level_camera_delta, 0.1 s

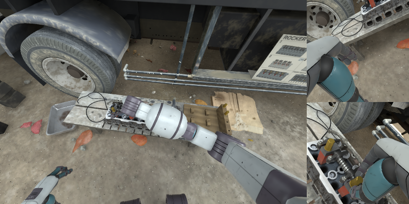R -153 675 394, 1 100 0, -33 0 95, 10, tips 21 37 153, 23 79 155, 9 54 93. L -431 696 -18, 0 100 0, 10 0 -100, 119, tips 21 13 152, 30 -130 154, 6 -130 154. Base. Head -6 55. Camera 1189, 0 82 57, 100 0 0

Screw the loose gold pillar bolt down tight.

R500498500500500500501t500501500i500500500m500499499
